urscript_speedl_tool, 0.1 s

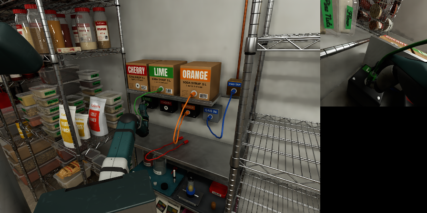R -131 473 1231, 19 0 98, -14 -99 3, 13, tips 16 33 124, 23 62 125, 5 61 125. Base. Camera 1513, -2 37 93, 100 4 0

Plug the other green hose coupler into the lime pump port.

speedl(in_tool([-0.004, -0.003, 0.019, 0.00, 0.00, 0.00]), a=5)
rq_move(254)
set_thumb([0.000, 0.000, 0.000])
set_index([0.000, 0.000, 0.000])
set_middle([0.000, 0.000, 0.000])
set_base([0.000, 0.000, 0.00])
